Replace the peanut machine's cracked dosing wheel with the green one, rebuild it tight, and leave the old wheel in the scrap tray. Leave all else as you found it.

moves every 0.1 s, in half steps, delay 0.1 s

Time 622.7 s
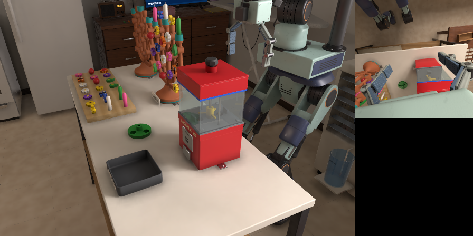C531 R554580475501600501555500417138e601470538

hold
B505500500
B517500500
B529500500
B532500500
B523500500
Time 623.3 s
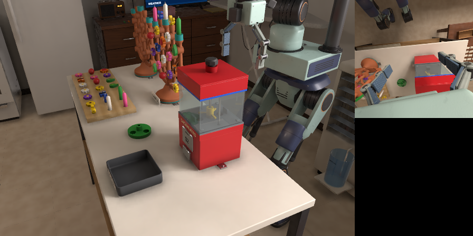C531 R546580470501600501555500417138e592470532

hold
hold
hold
hold
hold
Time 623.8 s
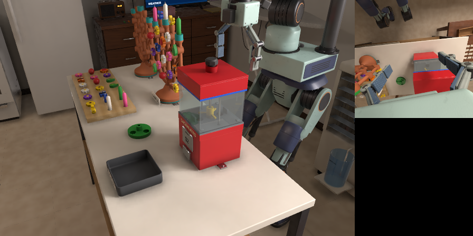C531 R544580469501600501555500417138e590470531

hold
R495478493500510500460
R488456485500522500460
R481444476500534500460
R476438467500546500460
R469438459500556500460
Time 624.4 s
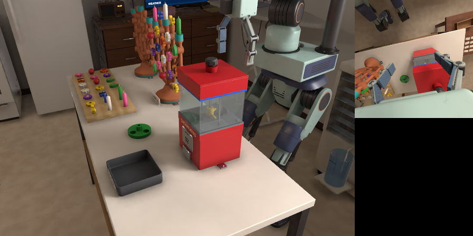C531 R541571464500600501538501407109e590471530

R465444456500564500460
R462456454498568500462
R462466452498568500500
R464478452498568500500
R464490450500566500500
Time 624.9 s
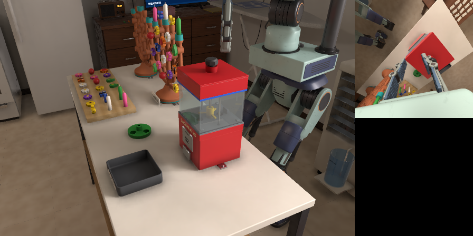C531 R531557452500600500477500403050e583475520

R465500456500560500500
R470506463498552500500
R479508474498540500500
R486506482498526500500
R493504491500512502500
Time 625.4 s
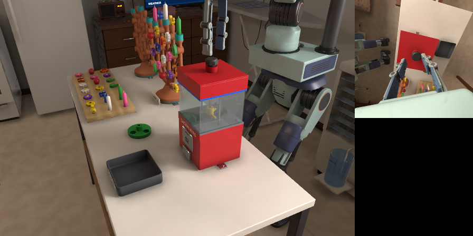C531 R523558442501600500434501425050e578481510

R498502498500504502500
hold
R500500500
hold
hold
R500508500
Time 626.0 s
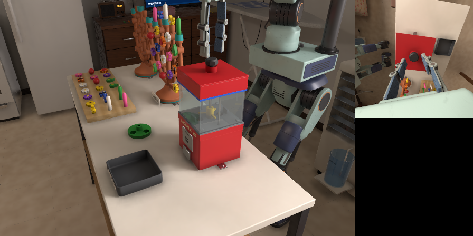C531 R523558441500600500432500427050e578481510

R500516500
R500524500
R498526500
R498522500
R500514500
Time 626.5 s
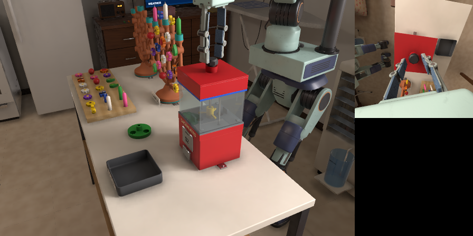C531 R522564441500600500432500427050e578481509

R500508498
R500506498
R500502500
hold
R500498502500500500472
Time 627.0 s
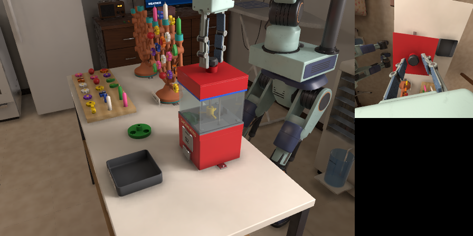C531 R522566441500600500432500427050e577481509

R500500500
hold
hold
hold
hold
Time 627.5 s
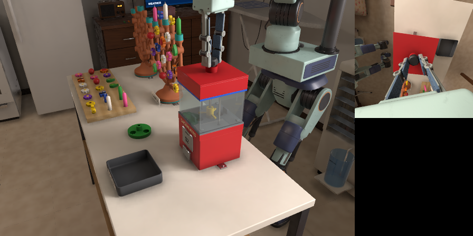C531 R523566441500600500432500427032e577481509

hold
hold
R500500500500472500500
R500500500500440500500
R500500500500416500500
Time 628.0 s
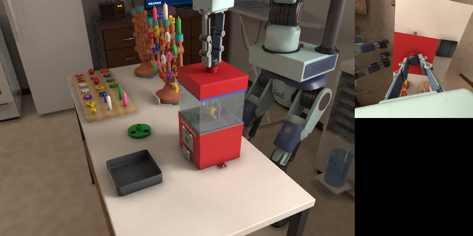C531 R523566441500600500443500418032e577481509

R500500500500402500500
R500500500500394500500
R500500500500394502500
R500500500500396502500
R500500500500394502500
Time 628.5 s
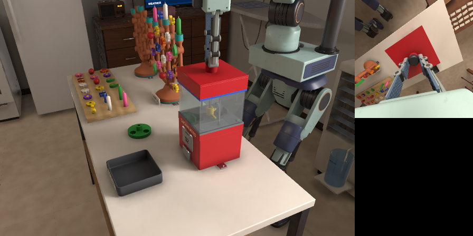C531 R523565441500600500533500406032e573481512

R500500500500396502500
R500500500500392502500
R500500500500392502500
R500500500500392502500
R500500500500394504500
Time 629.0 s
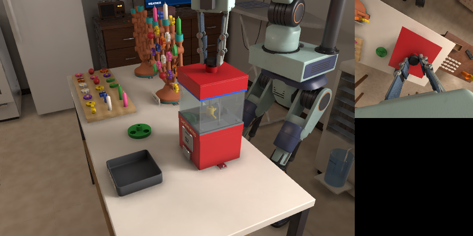C531 R523565441501600500597499478032e569482514

R498500500498396504500
R498500502498396504500
R498500500498394504500
R498500500498396504500
R498500500498392504500
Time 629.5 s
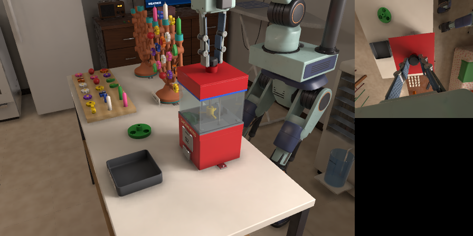C531 R523565441501600501571499570032e565483517

R498500500498394502500
R498500500498392502500
R498500500498396502500
R498500500498398502500
R498500500498406502500
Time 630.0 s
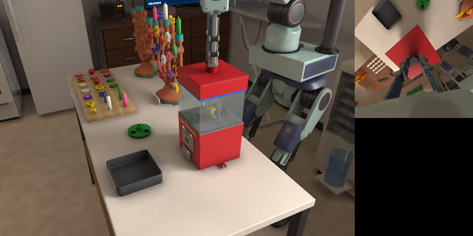C531 R523565441501600501478499598032e560485519

R498500500498422502500
R498500500498454502500
R498500500498486500500
hold
hold
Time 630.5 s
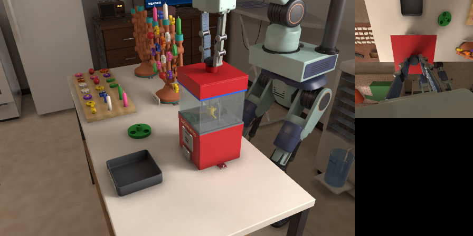C531 R523565441500600501436500577032e559485520

R498500500498506500512
R498500500498514500500
R498500500498536500500
R502498500498560500500
R502500500498582500500
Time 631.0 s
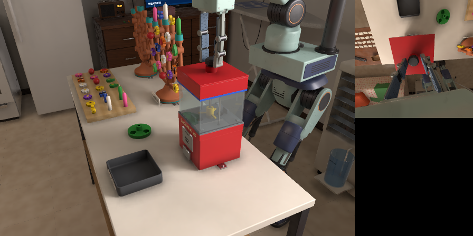C531 R522565441500600500452500588044e560484520

R502500500500600500500
R500500500500604500500
R500500500500606500500
R500500500500606498500
R500500498498608498500
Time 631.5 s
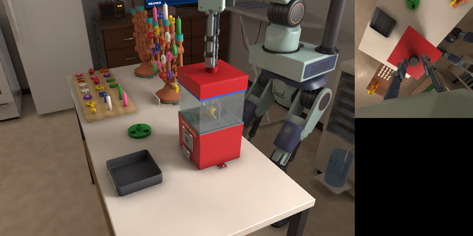C531 R522565441500600500543500590044e565483517

R500500500500608500500
R502500500500606500500
R500500498500604500500
R500500500500606498500
R500500500498604498500
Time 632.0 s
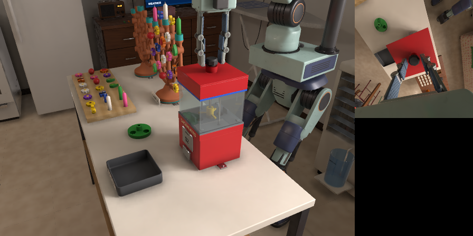C531 R522565441500600500599500511044e569482514

R500500500498606500500
R500500500500604500500
R500500500500604498500
R500500500500608498500
R500498502500606498500
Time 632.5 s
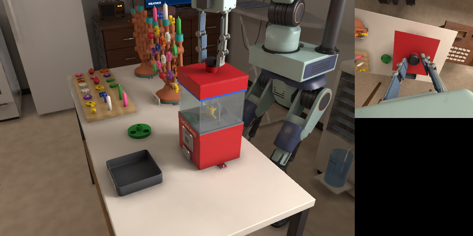C531 R522565441500600500563500422044e573481512

R500500500500606500500
R500500500500606500500
R500500500500606500500
R500500500498606498500
R500500500498606498500
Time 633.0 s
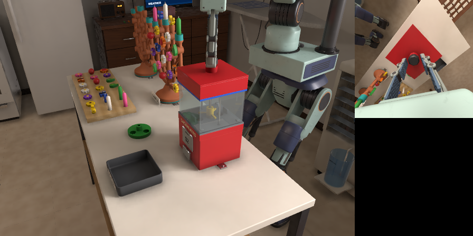C531 R522565441500600500468500405044e577481509

R500500500500606498500
R502500500500604500500
R500500500500604500500
R500500500500594498500
R500502500500578498478
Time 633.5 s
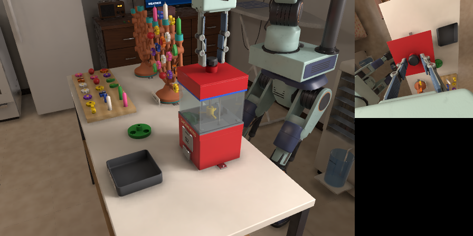C531 R523565441500600500403500475044e580482507

R500500500500554500500
R500500500500528500500
R500500500500506500500
R500500500500490500500
R500500500500464502500
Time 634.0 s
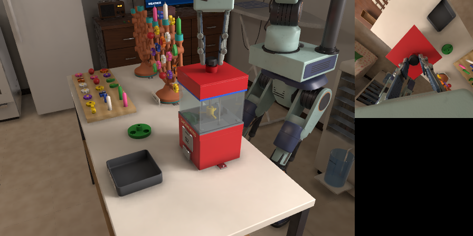C531 R523565441500600500400500507033e581482506

R500500500500440502500
R500500500500418502500
R500500500500402502500
R500500500500396502500
R500500500500394502500
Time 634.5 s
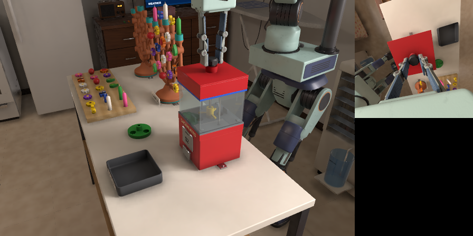C531 R523565441501600500420501441032e578481508

R500500500500396502500
R498500500500394502500
R498500500500394502500
R498500500500394502500
R498500500500394502500
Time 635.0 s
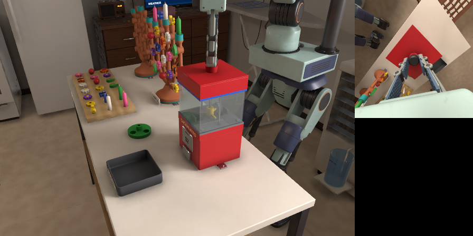C531 R523565441500600500506500400032e575481511

R498500500500394502500
R498500500500394502500
R498500500500396502500
R498500500500392502500
R498500500500394502500
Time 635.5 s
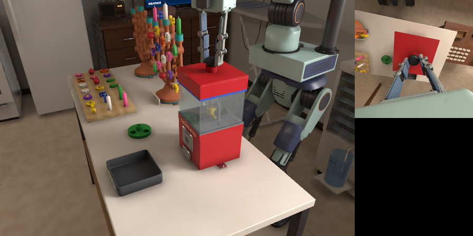C531 R523565441501600500588499452032e571482513

R498500500498396502500
R500500500498394502500
R500500500500396502500
R500500500500394504500
R498500500498394502500
